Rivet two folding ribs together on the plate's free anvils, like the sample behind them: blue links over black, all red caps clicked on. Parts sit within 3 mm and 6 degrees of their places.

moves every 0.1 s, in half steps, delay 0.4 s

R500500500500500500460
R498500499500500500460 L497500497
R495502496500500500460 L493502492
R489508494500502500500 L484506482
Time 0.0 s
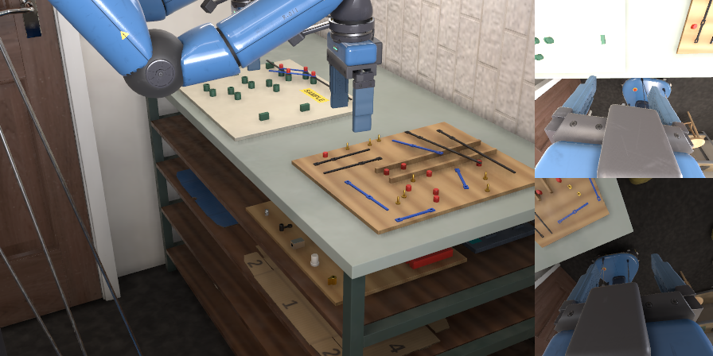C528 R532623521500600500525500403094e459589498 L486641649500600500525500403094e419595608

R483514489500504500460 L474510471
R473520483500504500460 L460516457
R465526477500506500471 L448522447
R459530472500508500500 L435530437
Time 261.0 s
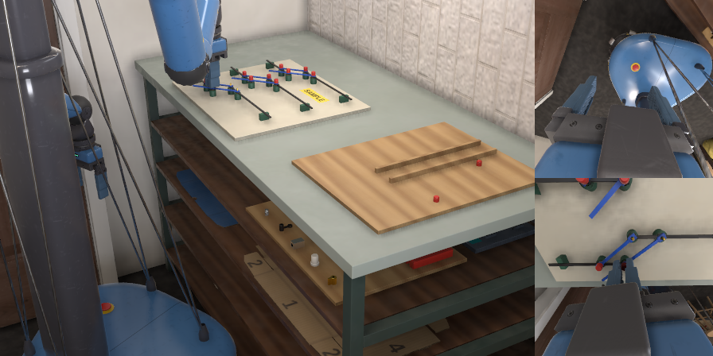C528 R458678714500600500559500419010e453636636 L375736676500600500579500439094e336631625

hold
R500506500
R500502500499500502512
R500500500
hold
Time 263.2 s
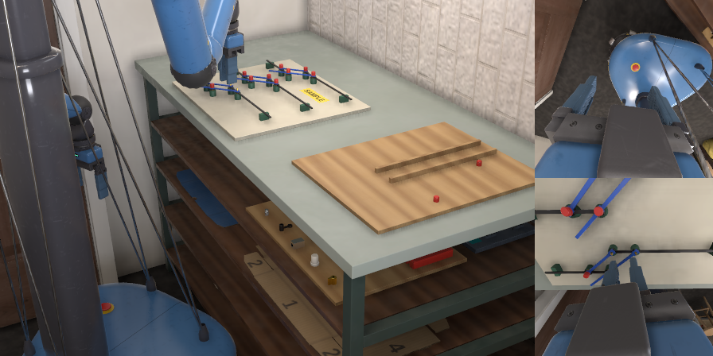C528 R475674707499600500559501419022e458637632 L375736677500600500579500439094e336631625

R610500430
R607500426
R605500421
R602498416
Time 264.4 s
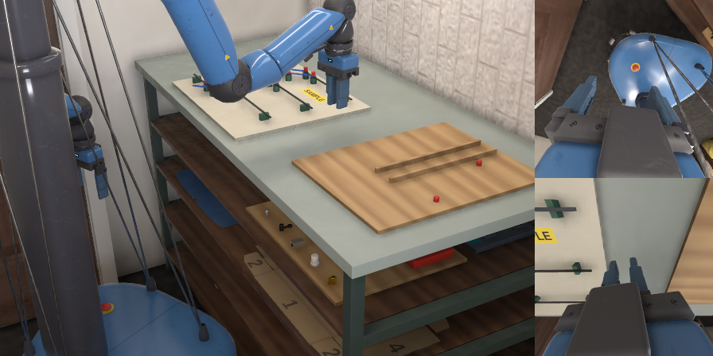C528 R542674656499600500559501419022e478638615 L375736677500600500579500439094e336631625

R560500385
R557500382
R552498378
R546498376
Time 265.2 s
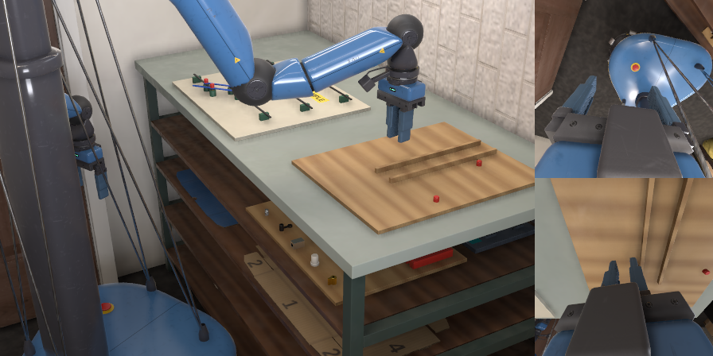C528 R569674605499600501559501419022e492634599 L375736677500600500579500439094e336631625

R518504403
R514510420
R510514438
R505516453
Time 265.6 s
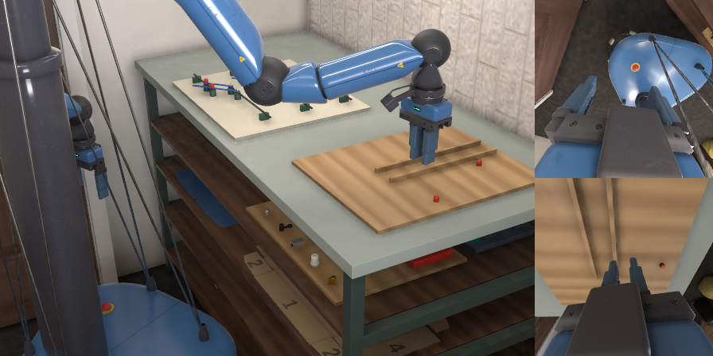C528 R576674578499600501559501419022e499630589 L375736677500600500579500439094e336631625

R503512472
R502508488
R501504496
hold
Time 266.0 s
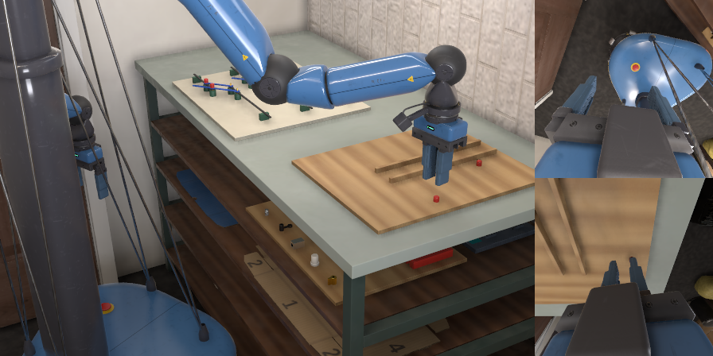C528 R578677564499600500559501419022e502628583 L375736677500600500579500439094e336631625

hold
R500506500
R500514500
R498520499
R497522501
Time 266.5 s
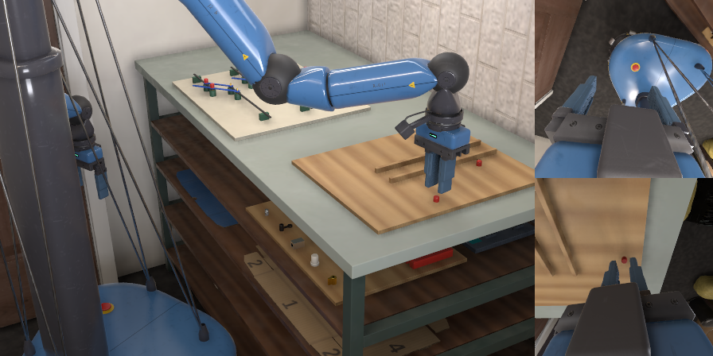C528 R579678562500600500559500419022e502627583 L375736677500600500579500439094e336631625

R500518500
R500514500
hold
R500502500
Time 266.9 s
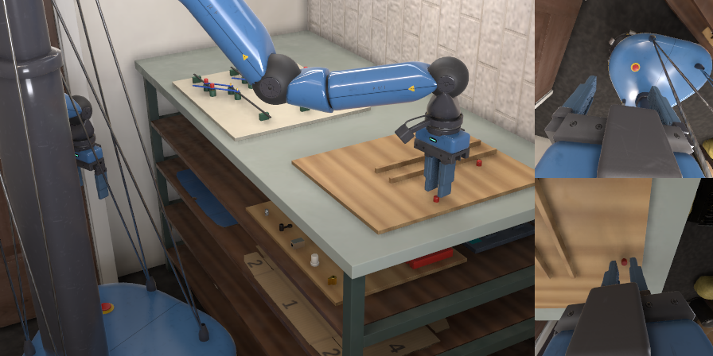C528 R579682562500600500559500419022e502627583 L375736677500600500579500439094e336631625

R500500500500500500478
hold
hold
hold
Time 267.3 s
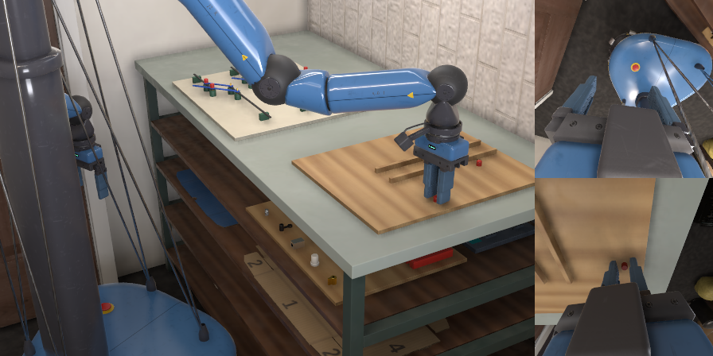C528 R579684562500600500559500419022e502627583 L375736677500600500579500439094e336631625

hold
hold
hold
hold
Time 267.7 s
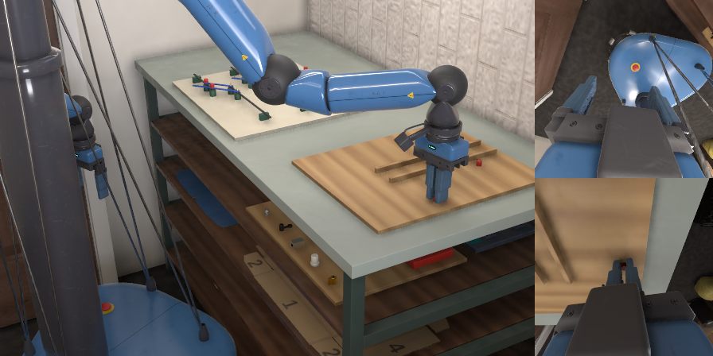C528 R579684562500600500559500419010e502627583 L375736677500600500579500439094e336631625

R500488500
R499476502
R499464508
R497460516
R493466533
R490474554
R484486577
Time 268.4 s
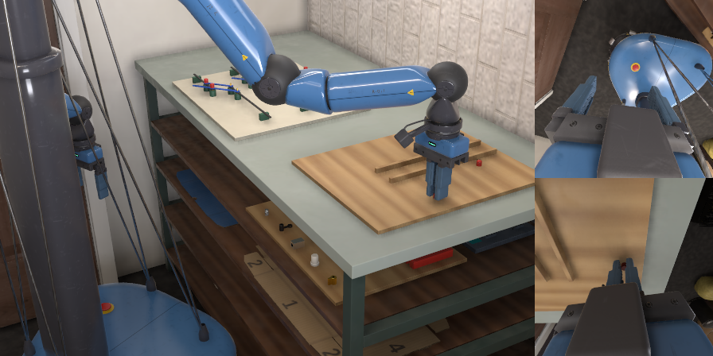C528 R579681562500600500559500419010e502628583 L375736677500600500579500439094e336631625

R477496598
R472500615
R467500624
R460500626
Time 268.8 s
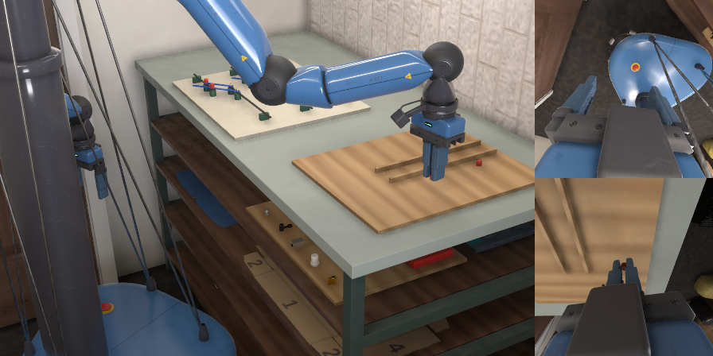C528 R577674571500600500559500419010e499630588 L375736676500600500579500439094e336631625

R456500624
R451500625
R449500624
R444500622
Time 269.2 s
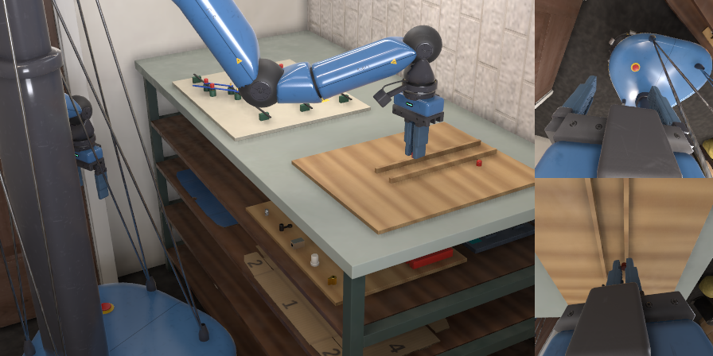C528 R570674597500600499559500419010e492635598 L375736677500600500579500439094e336631625

R439500619
R435500617
R432500614
R426500612
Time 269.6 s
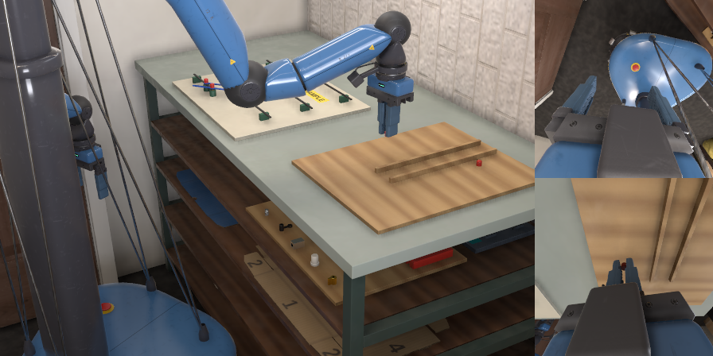C528 R559674624500600499559500419010e484638607 L375736677500600500579500439094e336631625

R423500609
R418500605
R414500604
R411500601
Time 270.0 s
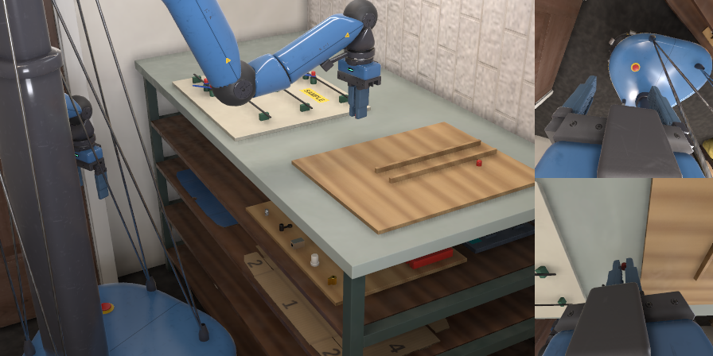C528 R544674650500600499559500419010e477639613 L375736677500600500579500439094e336631625

R408500598
R405500594
R402500591
R398500588
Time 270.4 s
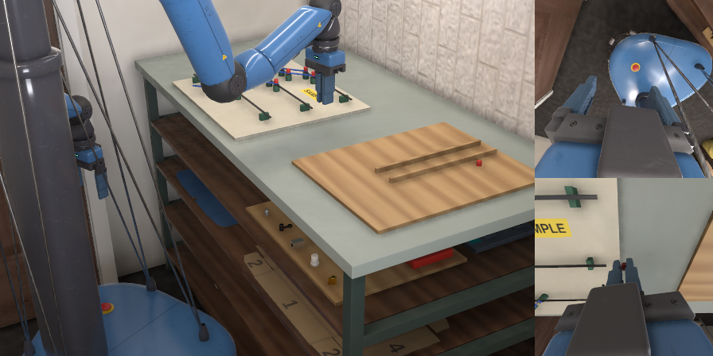C528 R526674673500600499559499419010e472639620 L375736677500600500579500439094e336631625

R396500583
R398498575
R405498569
R417500558
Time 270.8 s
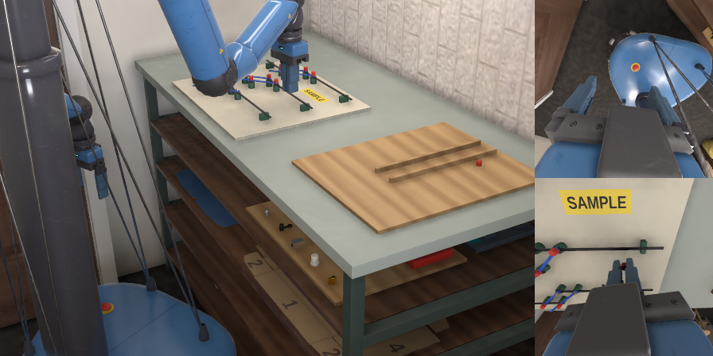C528 R504674693500600499559499419010e466638628 L375736677500600500579500439094e336631625

R430500546
R444498534
R460498524
R476500515
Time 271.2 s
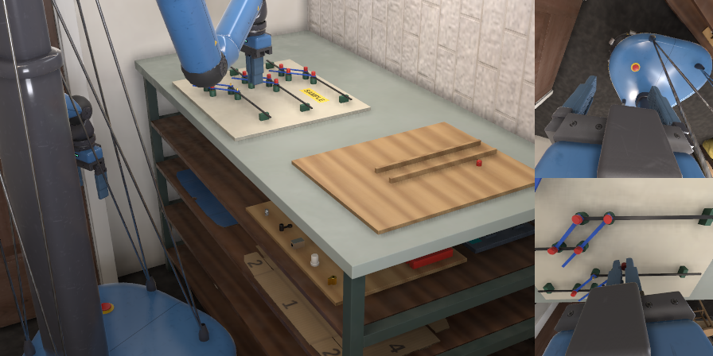C528 R483674709500600499559500419010e460635636 L375736677500600500579500439094e336631625

R487500508
hold
hold
hold
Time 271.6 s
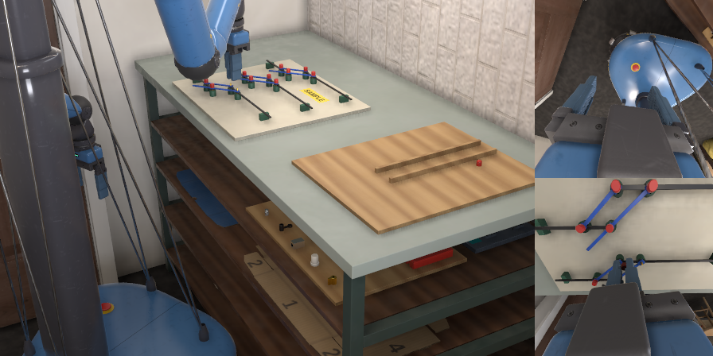C528 R471674716500600500559500419010e458634640 L375736677500600500579500439094e336631625

hold
R500506500
R500510500
R501510498
R501510498
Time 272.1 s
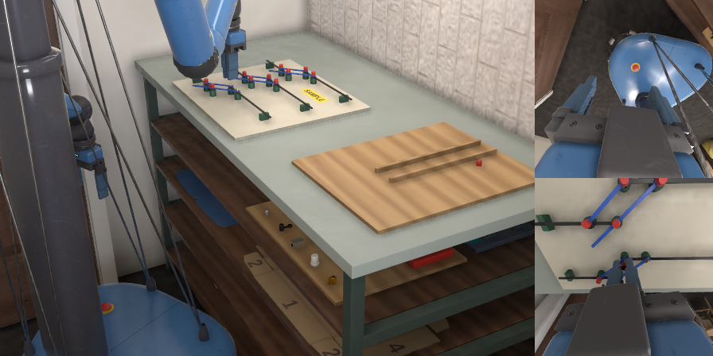C528 R470674717500600500559500419010e457634640 L375736677500600500579500439094e336631625

R500512500
R500512500
R500514500
R500516500
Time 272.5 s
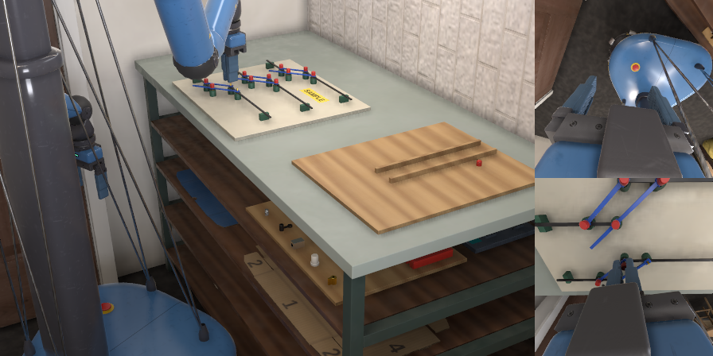C528 R471676716500600500559500419010e457634639 L375736677500600500579500439094e336631625

hold
hold
hold
R500506500
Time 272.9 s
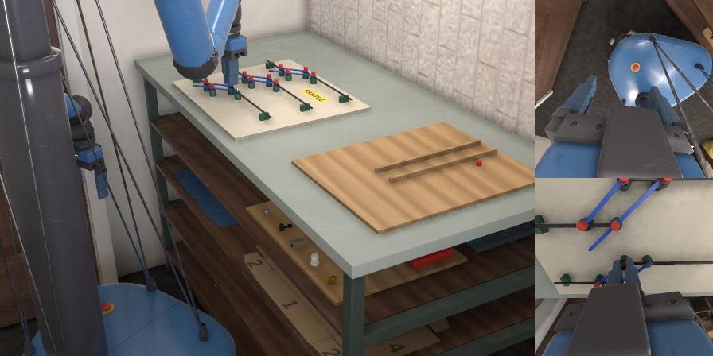C528 R471678717500600500559500419010e457634639 L375736676500600500579500439094e336631625

R500502500500500500512
R500500500
hold
hold
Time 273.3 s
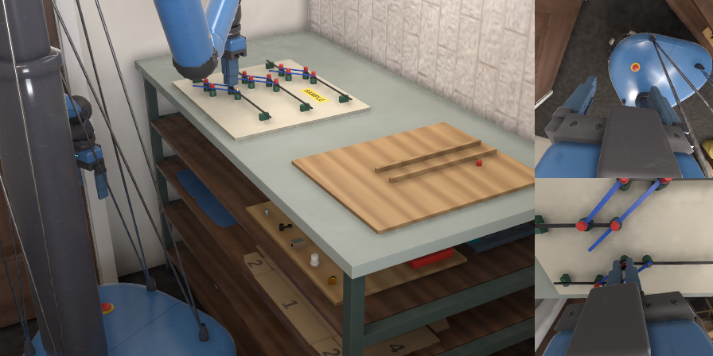C528 R470678716500600500559500419010e457634639 L375736676500600500579500439094e336631625

hold
R500500500
hold
hold
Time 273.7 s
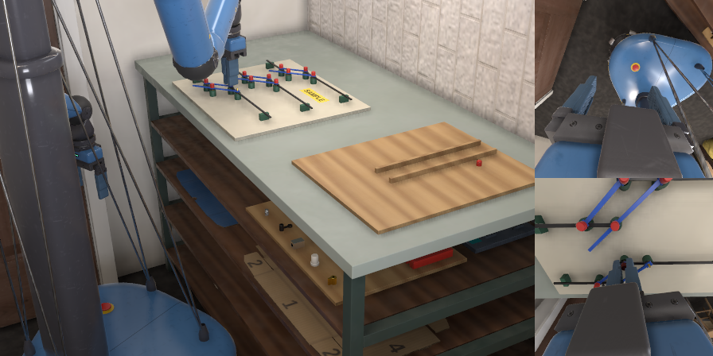C528 R470678716500600500559500419021e457634639 L375736677500600500579500439094e336631625

R500494500
R501488498
R506484496
R513484492
R530486481501500498500
R546488469
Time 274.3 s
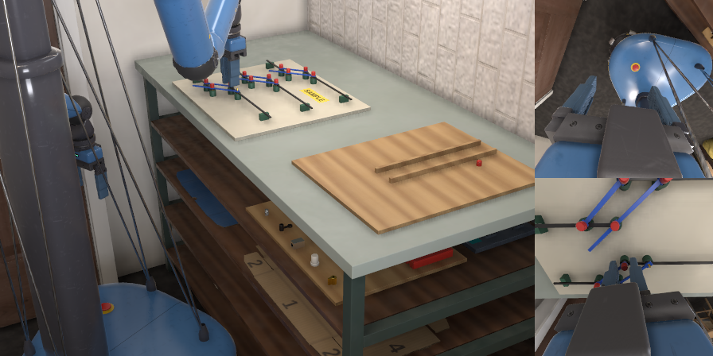C528 R470678716500600500559500419022e457634639 L375736677500600500579500439094e336631625

R564494454501502498500
R581498443501504498500
R595500431501504498500
R606500424501504496500
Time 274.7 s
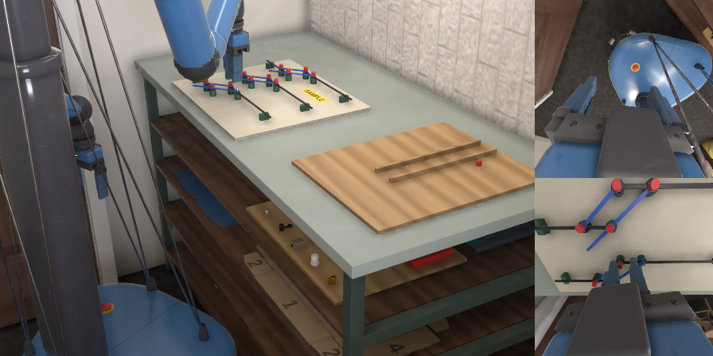C528 R475674713501600501559500419022e459635636 L375736677500600500579500439094e336631625

R607500420501504496500
R605500420501504496500
R606500418501504496500
R606500418501504496500
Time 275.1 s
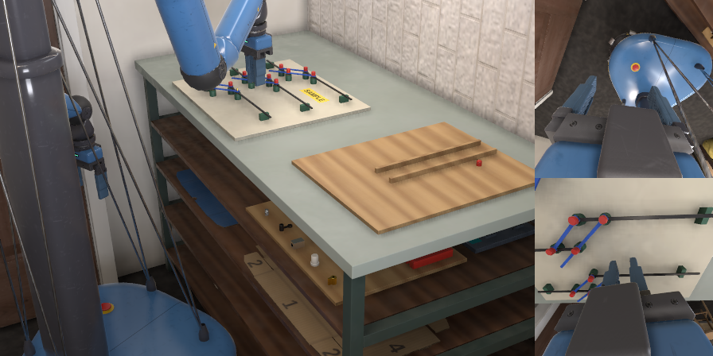C528 R494674700502600502557500418022e464638627 L375736677500600500579500439094e336631625

R606500418501504496500
R607500416501504496500
R605500415499504496500
R605498415499504496500
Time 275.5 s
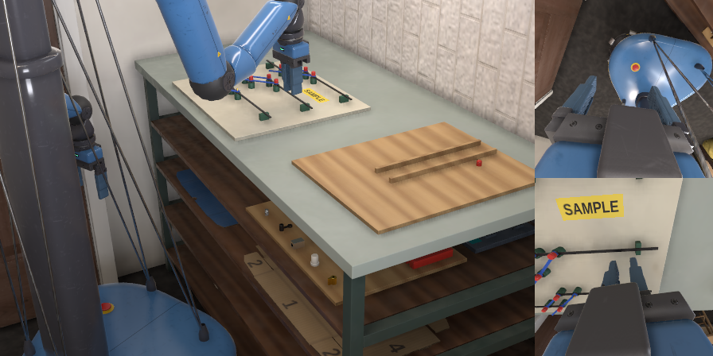C528 R517674682504600503555501416022e469640620 L375736677500600500579500439094e336631625

R603500413501504496500
R603500413501502496500
R602498410501502496500
R602498410502504494500
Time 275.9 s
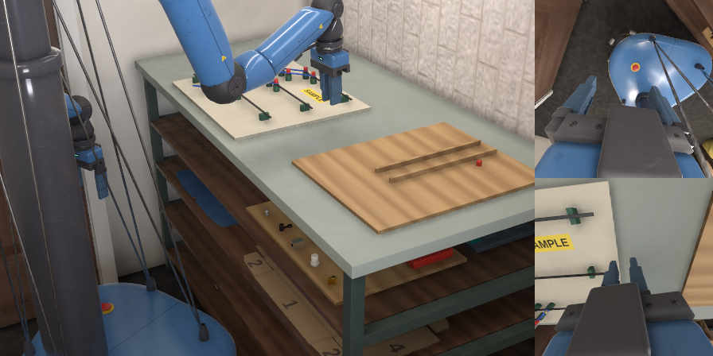C528 R540674663506600504552500415022e477639615 L375736677500600500579500439094e336631625

R600500409
R600498409499504496500
R598498409501506496500
R597498408501504496500
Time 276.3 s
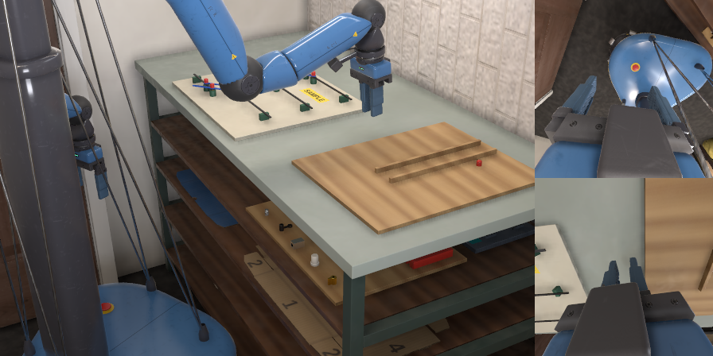C528 R563674644508600506550501414022e488635611 L375736677500600500579500439094e336631625

R593498411499504496500
R585498417499504496500
R573504428501502496500
R560510440501502496500
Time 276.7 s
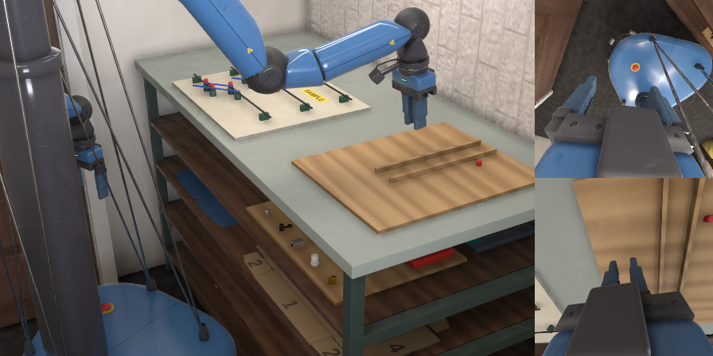C528 R584674623510599507547501412022e503628605 L375736677500600500579500439094e336631625

R547514455
R536514468501502498500
R522512480
R511508491
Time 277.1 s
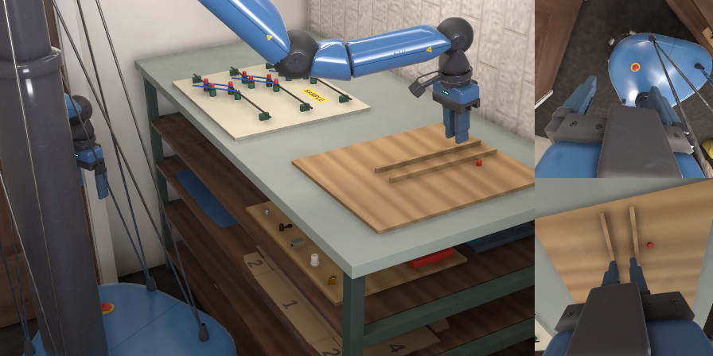C528 R601675606512599507546501411022e515617598 L375736677500600500579500439094e336631625

R503504497499500497500
hold
hold
hold
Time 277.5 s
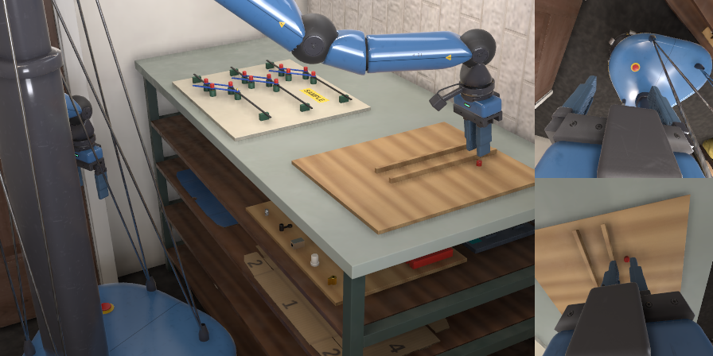C528 R608678599513599507545501410022e521611596 L375736677500600500579500439094e336631625

R502512501500500500496
R504522501
R502522501501500498500
R502518501
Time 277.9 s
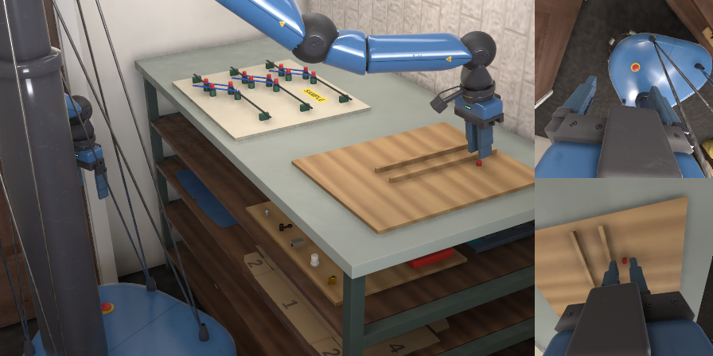C528 R608678599514599507545500410022e520612596 L375736677500600500579500439094e336631625

R500512500
R500506500
hold
hold
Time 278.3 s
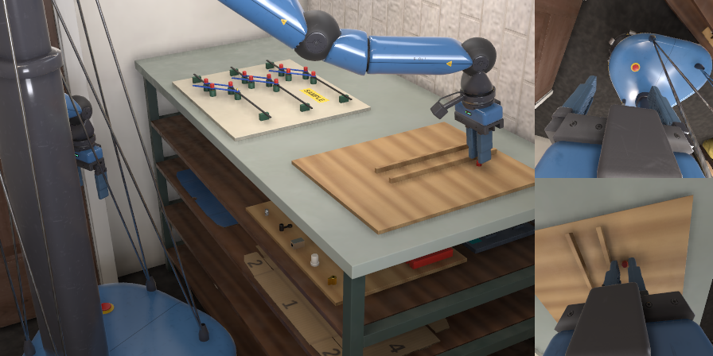C528 R609682599515599507545500410018e521610596 L375736677500600500579500439094e336631625

R500500500500500500482
hold
hold
hold
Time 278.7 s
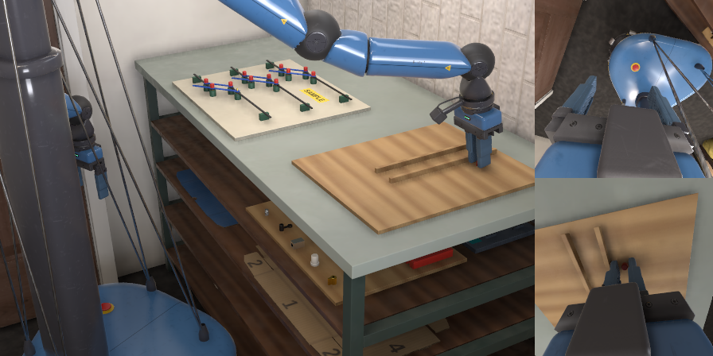C528 R609684599515599507545500410018e522610596 L375736677500600500579500439094e336631625

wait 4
R500486500
R499474502
R496466505
R490462511
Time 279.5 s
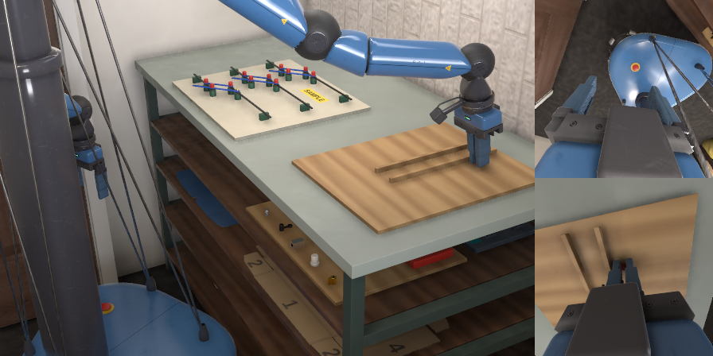C528 R609684599515599507545500410010e522610596 L375736677500600500579500439094e336631625

R478466526
R467474542500498500500
R451488557
R440496572501496503500
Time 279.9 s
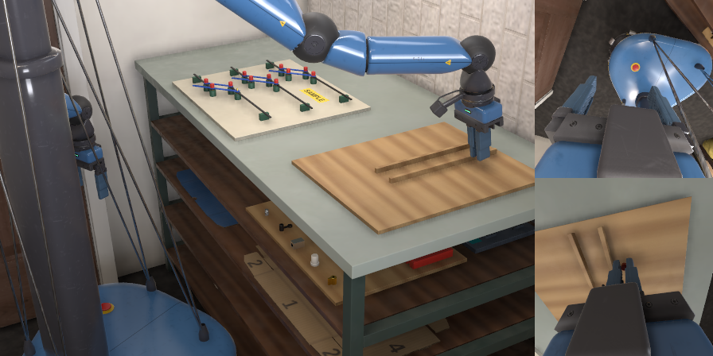C528 R608678600515599507545500410010e519613596 L375736677500600500579500439094e336631625

R427500585
R418500593500496500500
R413500595500496500500
R412500593500496500500
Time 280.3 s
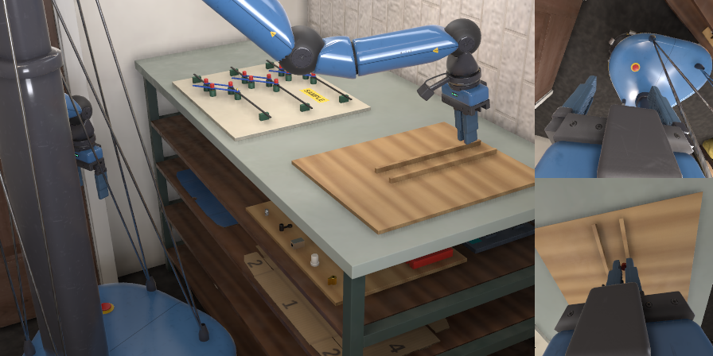C528 R600674610515599507545500411010e510622602 L375736677500600500579500439094e336631625

R410502590502496501500
R409502589501496503500
R407500587499496502500
R405500586500496500500
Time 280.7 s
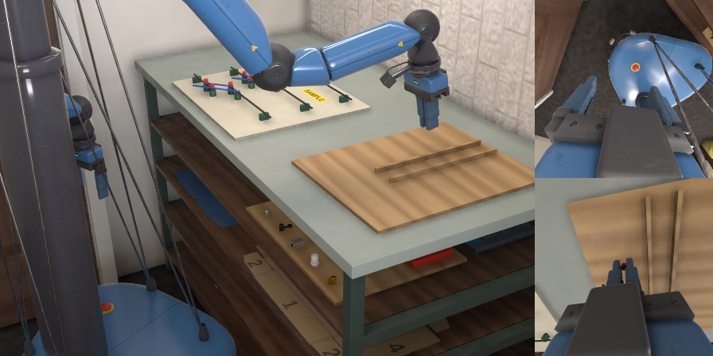C528 R582673630515599508548499412010e495632608 L375736677500600500579500439094e336631625

R402502583502496501500
R400500582501496503500
R401500581501496503500
R400500578502496501500
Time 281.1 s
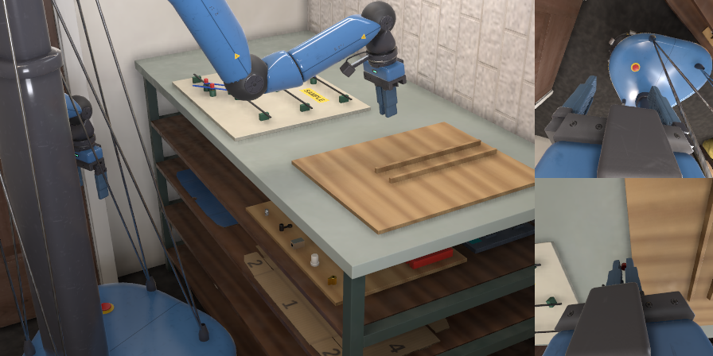C528 R561673650515599508551499414010e481638613 L375736677500600500579500439094e336631625

R398500575500496500500
R397500575500496500500
R395500574501496503500
R393500572501496503500
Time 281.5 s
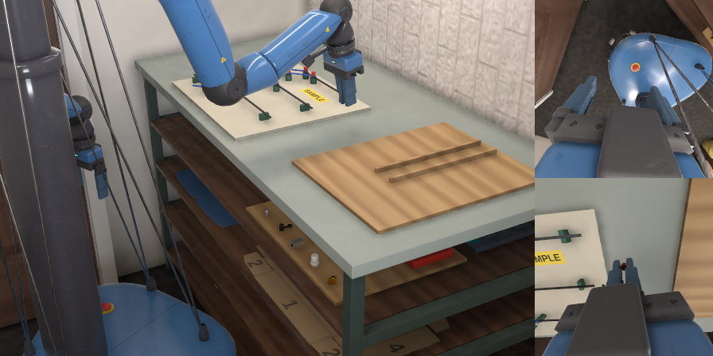C528 R539673668514599509553500415010e471641615 L375736677500600500579500439094e336631625

R392500569502496501500
R392500565500496500500
R397500560499496502500
R403500556501496503500
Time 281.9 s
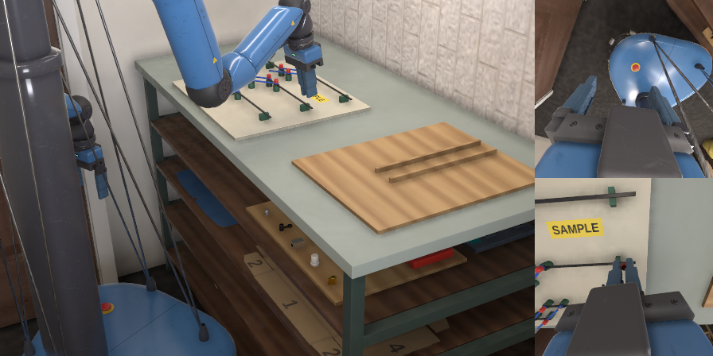C528 R516673684514599509555500417010e463642617 L375736677500600500579500439094e336631625

R414500547
R428500537500498500500
R445500530
R461500523501498503500
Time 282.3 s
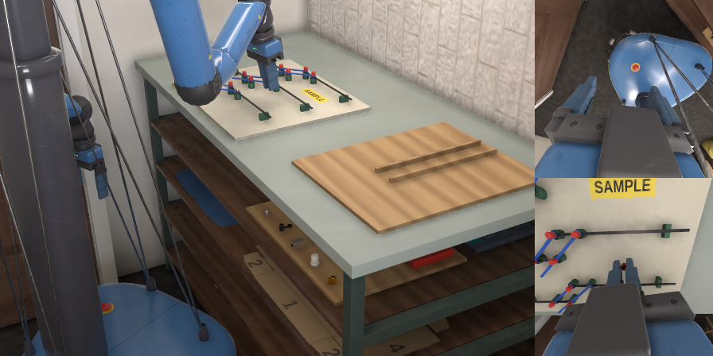C528 R493673698514599509558499418010e458641622 L375736677500600500579500439094e336631625

R475500513
R487500506
hold
hold
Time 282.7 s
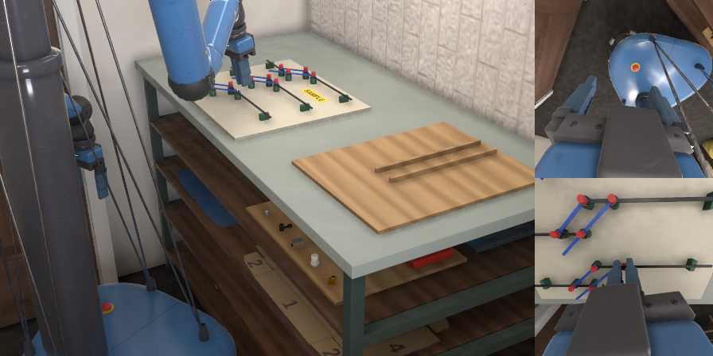C528 R478673705514599509559499419010e455640625 L375736677500600500579500439094e336631625

hold
hold
R500504500
R498510499
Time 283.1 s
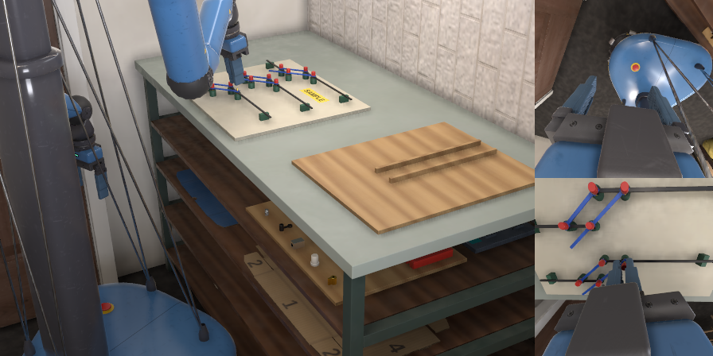C528 R476674707513599510559501419010e455640626 L375736677500600500579500439094e336631625

R499512497
R501510498
R500512500
R500512500
R500514500
